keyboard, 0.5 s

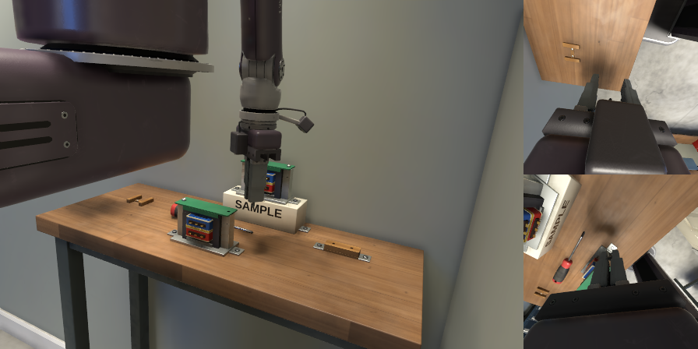R 0 207 614, 0 100 0, 42 0 -91, 8. L -331 175 729, -1 100 0, -42 -1 -91, 43. Base. Camera 323, 2 27 96, 100 -7 0

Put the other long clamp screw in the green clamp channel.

R> a38 f2 s2 q33 x8
